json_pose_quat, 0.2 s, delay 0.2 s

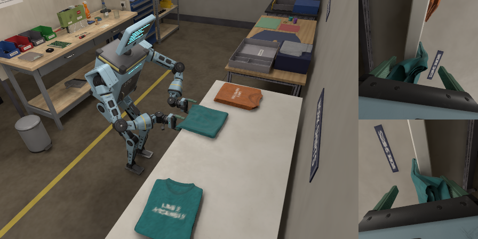R 608 -99 810, 100 0 0, 0 0 -100, 110. L 605 124 811, 100 1 0, 0 1 100, 110. Base. Camera 1237 -1331 2013, -36 68 -64, 89 45 -3
{"right": {"position": [0.608, -0.099, 0.810], "rotation": [0.499, -0.499, 0.500, -0.502], "gripper": 0.110}, "left": {"position": [0.605, 0.124, 0.811], "rotation": [0.501, 0.494, 0.505, 0.500], "gripper": 0.110}, "base": [0.000, 0.000, 0.000]}

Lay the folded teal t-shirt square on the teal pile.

{"right": {"position": [0.599, -0.098, 0.817]}, "left": {"position": [0.598, 0.124, 0.818], "rotation": [0.502, 0.494, 0.504, 0.500]}}
